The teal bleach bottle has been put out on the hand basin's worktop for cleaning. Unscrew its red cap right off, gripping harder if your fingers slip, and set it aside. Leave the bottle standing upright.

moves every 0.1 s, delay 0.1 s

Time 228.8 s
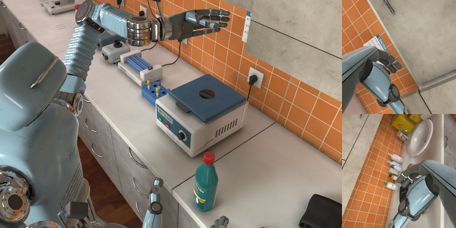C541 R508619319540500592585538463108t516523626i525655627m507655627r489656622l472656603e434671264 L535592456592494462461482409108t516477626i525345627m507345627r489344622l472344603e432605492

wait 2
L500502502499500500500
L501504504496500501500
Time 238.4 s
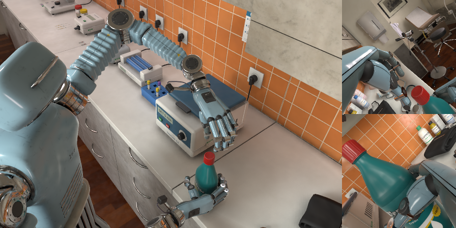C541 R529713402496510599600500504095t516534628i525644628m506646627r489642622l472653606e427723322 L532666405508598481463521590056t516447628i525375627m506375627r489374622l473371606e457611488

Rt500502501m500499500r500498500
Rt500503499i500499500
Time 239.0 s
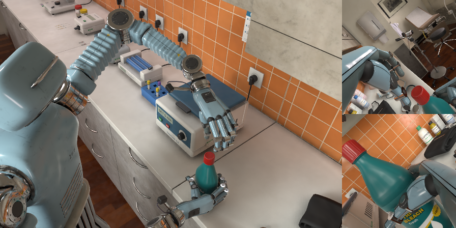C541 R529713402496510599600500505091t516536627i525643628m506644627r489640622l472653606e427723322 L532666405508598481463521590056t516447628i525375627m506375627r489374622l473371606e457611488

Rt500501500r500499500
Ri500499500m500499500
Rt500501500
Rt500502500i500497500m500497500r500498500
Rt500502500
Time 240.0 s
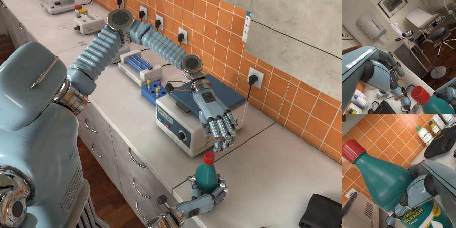C541 R529713402496510599600500505080t517541627i524637628m506638627r489636622l472653606e427723322 L532666405508598481463521590056t516447628i525375627m506375627r489374622l473371606e457611488

Rt500504500i500496500m500497500r500499501
Rt500505500i500496500m500496500
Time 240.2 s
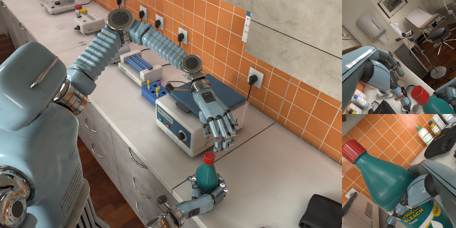C541 R529712402496510599600500504076t516544628i524635627m506637627r489636622l472653605e427723322 L532666405508598481463521590056t516447628i525375627m506375627r489374622l473371606e457611488

Rt500506500i500496500m500496500
Rt500506500i500495500m500496500r500499500
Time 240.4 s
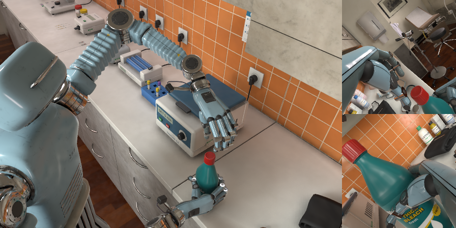C541 R529712403496510599600500504073t517545628i524634627m506635627r489637623l472653605e427723322 L532666405508598481463521590056t516447628i525375627m506375627r489374622l473371606e457611488

Rt500506501i500494501
Rr500498500
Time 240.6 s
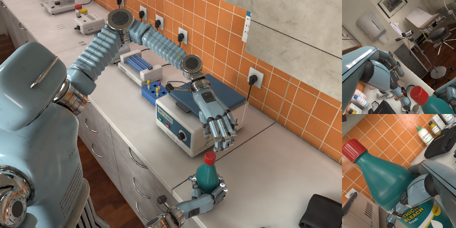C541 R529712402496510599600500504072t517546628i525634627m506635627r489637622l472653605e427723322 L532666405508598481463521590056t516447628i525375627m506375627r489374622l473371606e457611488

Rt499507501 L499504497t500496499i500505500m500505500r500505500l500505500
Ri500494500m500496500 L499513492
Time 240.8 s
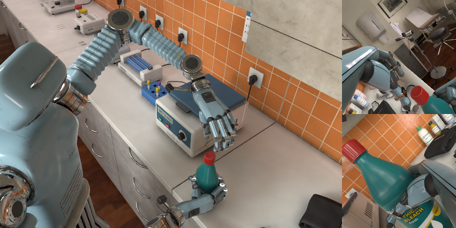C541 R529712403496510599600500504071t516546628i525633628m506634627r489637622l472653605e427723322 L531667404508598481463521590054t516446628i525376627m506376627r489375622l473372606e457612488

L499521489t500496500r500504500l500504500
R500500500t500508500i500493500r500497500l500499501 L499525491t500498500i500502500
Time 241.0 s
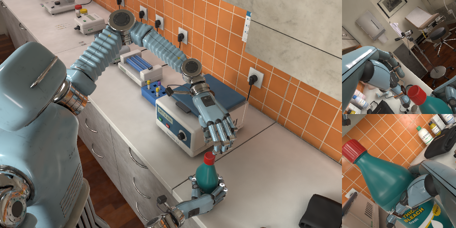C541 R529712402496510599600500504071t516546628i525633628m506634627r489636622l472653605e427723322 L531671402508598481463521590047t516443628i525379627m506379627r489379622l473376606e459613487

L499523496t500495500i500504500m500502500r500501500
L499518498500500500500t500499500i500501500m500501500
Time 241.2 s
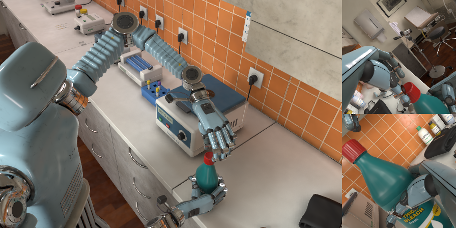C541 R529712403496510599600500504071t516546628i525633628m506634627r489636622l472653605e427723322 L531677401508598481463521590044t516441628i525381627m506380627r489379622l473376606e461615487

Rt500510500i499493500m500495500 L499512499
Lt500502500
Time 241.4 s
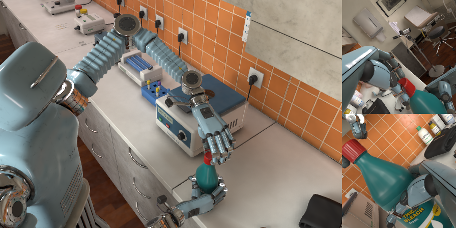C541 R529712402496510599600500504071t516546628i525633627m506634627r489636622l472653605e427723322 L531680401508598481463521590043t516440628i525381627m506381627r489379622l473376606e462616487

Rt500511500i499492500r500497501l501498501 Li500499500
hold
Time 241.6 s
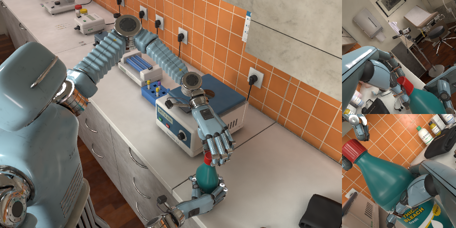C541 R529712403496510599600499504071t516546628i524633627m506634627r489636622l472653606e427723322 L531680401508598481463521590044t516441628i525381627m506381627r489379622l473376606e462616487

Rt500512500i500490500m500494500l501498501 Lt500490499i500512500m500512500r500512500l500512500
Lt500489501
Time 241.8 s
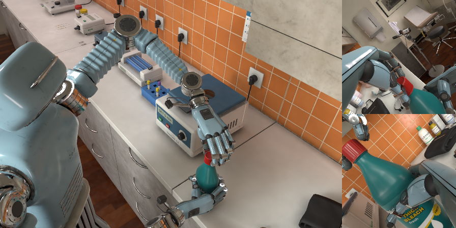C541 R529712403496510599600500504070t516547628i524633627m506634627r489637622l473651607e427723322 L531680401508598481463521590040t516440627i525383628m506384627r489382622l473380606e462616487

Lt500492501i500512500m500512500r500512500l500512500
Rt500513501i499489501m500493500 L500500500t500497499i499503499m500499499r500501500l500501500
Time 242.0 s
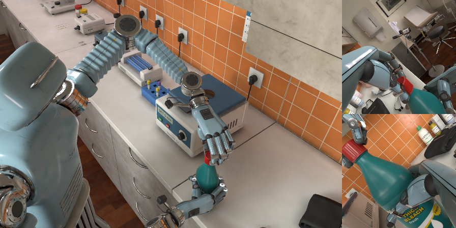C541 R529712403496510599600500504070t516547628i525633627m506634627r489637623l473651607e427723322 L531680401508598481463521590030t516436629i525389628m506390628r489391622l473389606e462616487

Lt501488497i499507498m500500499r500499500l500499500
Rt500514500i499488501 Lt501479495i498511497m500502498
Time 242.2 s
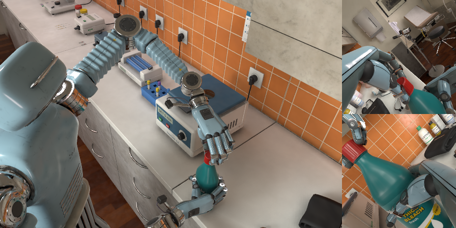C541 R529712403496510599600500504068t516549629i524633628m506634627r489637623l473651607e427723322 L531680401508598481463521590031t516435628i525388628m506388627r489391622l473388606e462616487

L500500500500496500500t501481496m500505498
Rt500513499i499486500m500492500r500496500 L499500500500488500500t502478494i498519496m500511498r500505500l500505500
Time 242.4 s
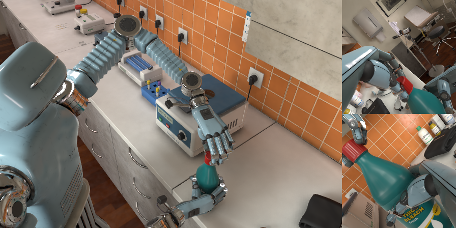C541 R529712402496510599600500504069t516549629i524633628m506635627r489637623l473651607e427723322 L531680401508598481460521589028t515432627i525387627m506387627r489391622l473388606e461616487

L498500499501483500500m500512498
Rt500515500i500485500m500491500r500495500 L498499499500482500500t503480495
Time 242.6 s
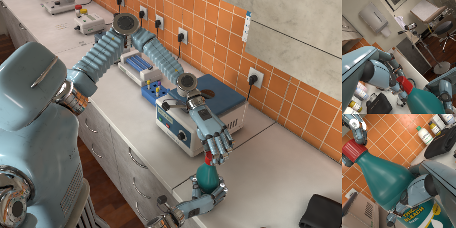C541 R529712402496510599600500505069t516548628i524634628m506635627r489637622l473651607e427723321 L531680401511598483449520584028t514431627i526387627m507387628r489394622l473392606e459613487

L499500499500482500500
L499500499500481500500
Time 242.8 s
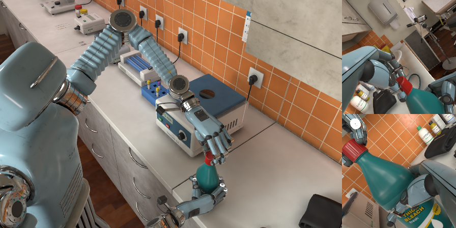C541 R529712402495510599600500505068t516549629i525634628m506635627r489637622l473651607e428723321 L531680401513598483439521576027t511431626i526388628m507387628r489395622l473393606e458609486

Rt500516499i499484500m500490499l500499501 L499499499501481500500t508481496
L500499499501481500500e503478483
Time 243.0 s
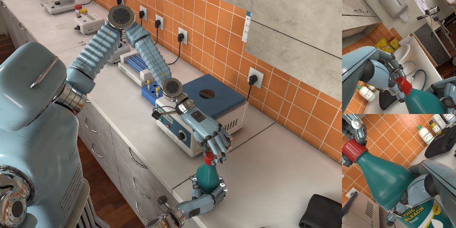C541 R529712402494510599600500506068t516550629i525634628m506635627r489637622l473651607e428722321 L530680400515598485429521567027t510431626i526388628m507387628r489395622l473393606e458605483

L500500499501480500500e506484484
Rt500517499i499483500 L499500499501480501500t510481495m499514496e509488484
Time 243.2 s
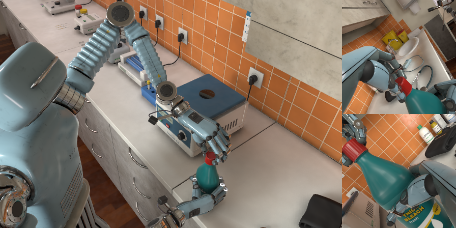C541 R529712403494510599600500506068t516549628i525634628m506635627r488637622l473651607e428723321 L530680400517598487421522557027t511431627i526388628m507387628r489395622l473393606e458602481

L499500499501484501500
Lt509482495i497516496m499511497
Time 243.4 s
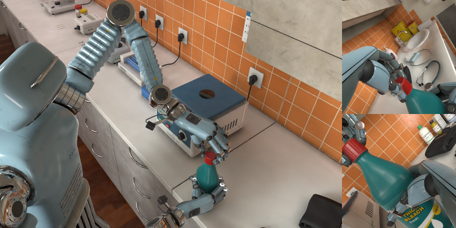C541 R528712403495510599600500505069t516549628i525633628m506634627r488637622l473651607e428723321 L530680401518598490414521547027t515432628i526388628m506389628r489395622l473393606e460600478

Lt505485496i498514497m500508498
Lt503487496i498513498
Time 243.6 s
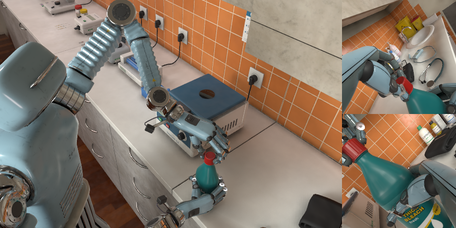C541 R528712403495510599600499505069t516549628i524633628m506634627r488637622l473651607e427723321 L530680401518598490413520545028t517433628i525388628m506390627r489395622l473393606e461599477

Lt502488496i498512498m500506499
L500500498500495499500t501495499i499506499m500503499e505502498
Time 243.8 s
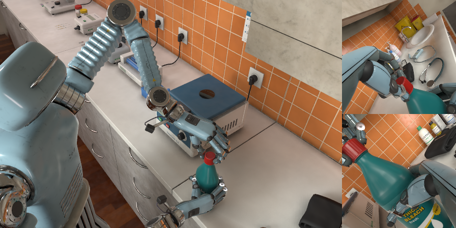C541 R528712403496510599600499505069t516549628i524633628m506634627r488637622l473651607e427723321 L530680401518598491413520545028t517433628i525388628m506390627r489395622l473393606e461599477

L499500498500486499500t500499500i501500500m499500500e512503491
R500500500 L499499497500475500500t500501500i500498500m500498500r500498500l500498500e524502478
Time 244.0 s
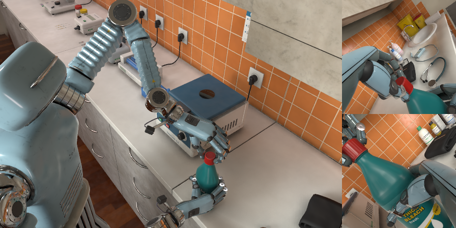C541 R529712403496510599600499504069t516549628i524633628m506634627r488637622l473651607e427723322 L530680401519598492409521537030t517435629i525388628m506389627r489395622l473393606e463600475

L499500496500464500500t501499500e537499456
L499501495500457500500r500499500l500499500e542493431
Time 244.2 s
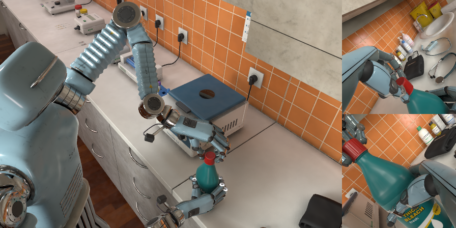C541 R529712403496510599600499504069t516549628i524633628m506634627r488637622l473651607e427723322 L530679400520598497403521512033t517436629i525386628m506388628r489394622l473391606e470600467

L499500494500453500500e538492415
L500499495501454500500t500503500i500501500m500501500e528497418
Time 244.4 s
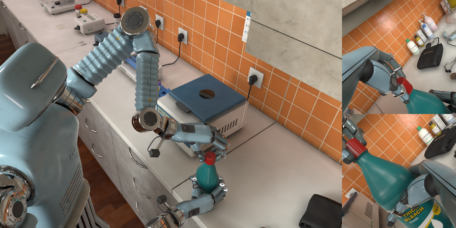C541 R529712403496510599600499504069t516549628i524633628m506635627r488637622l473651607e427723322 L530680400520598503405520478033t517436629i525386628m506387628r489394622l473391606e479598450

L499500495501459500500t499489498i500503499m500502499r500498500l500498500e517501430
L499500497501472500500t500494500i500502500m500501500r500499500l500499500e508503454
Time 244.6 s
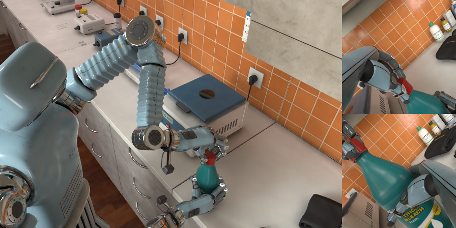C541 R529712403496510599600499505069t516549628i525633628m506634627r488637622l473651607e427723322 L530680399518598510416520449032t517435629i525387627m506387628r489394622l473391606e483598435

L501498500501488500500t500501500i500499500m500501500r500501500l500501500
R500500500 L502498502501503500500t501506498i500497500m500499500r500499500l500499500
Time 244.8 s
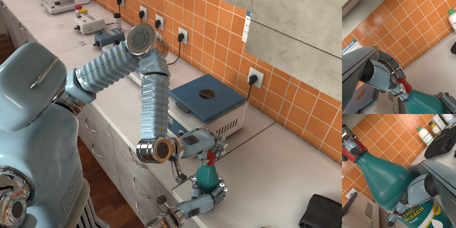C541 R529712402496510599600499505069t516549628i524633628m506634627r488637622l473651607e427723322 L531679399516598512422520441032t516434629i525387628m506385628r489393622l473390606e483598430

L501498503500514500500t501506498i500495500m500497500r500496500l500496500
L500499502500526500500t501509499i500492500m500492500r500486500l500486500e490492536
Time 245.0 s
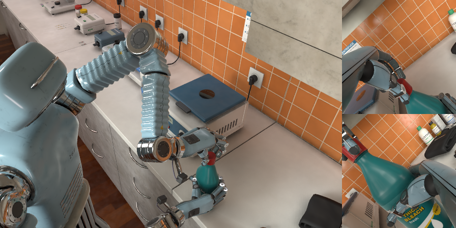C541 R529712403495510599600499505069t516549628i524633628m506634627r488637622l473651607e427723322 L531679399517598511417520449039t517439627i525384627m506385628r489392622l473389606e483597434

L501500502500538500500t500506500i500496500m500496500l500489500
L500500503499545500500t499505500l500492500e474502577
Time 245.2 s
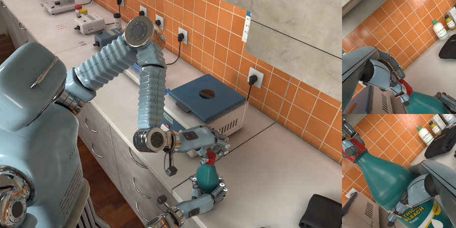C541 R528712403495510599600499505069t516549628i524633628m506634627r488637622l473651607e427723322 L532679399520598506406521473047t518443628i525379628m506380628r489382623l473379606e479596446

L498501503499546501500t498502500e467517588
L498501502500543501500t498500500l500499500e464530583
